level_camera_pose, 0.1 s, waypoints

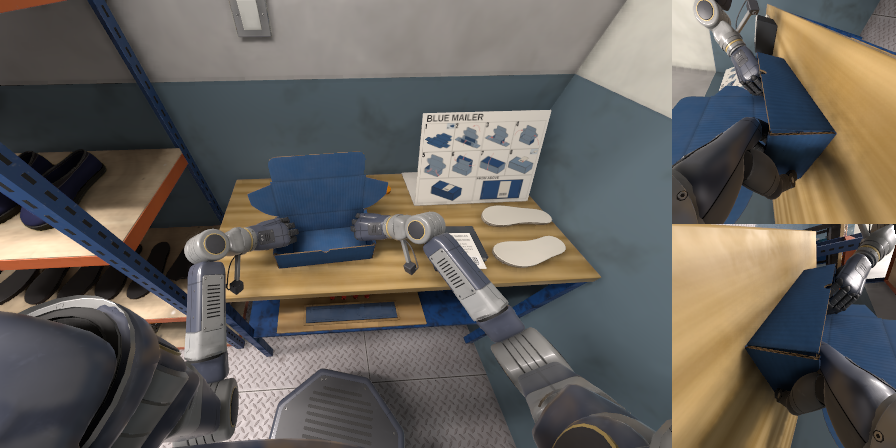R 94 568 450, 2 73 69, -100 7 -5, 6, tips 13 36 124, 21 57 124, 4 57 125, -13 57 122, -28 56 110. L -163 551 409, -5 75 65, -98 7 -16, 29, tips 15 -26 123, 21 -72 125, 4 -69 125, -13 -67 122, -28 -70 109. Base. Camera 590, 0 77 64, 100 0 0
R523642362502573569400507495006t500500500i500500500m500500500r500500500l500500500 L459638352495575565402507484029t500500500i500500500m500500500r500500500l500500500 B500500500

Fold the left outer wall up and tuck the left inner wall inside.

R523645363501571570400507494000t503512497i500498499m500497499r500499500 L459640353488569571401499484009t501494499i500505499m500504499r500501500l500501500
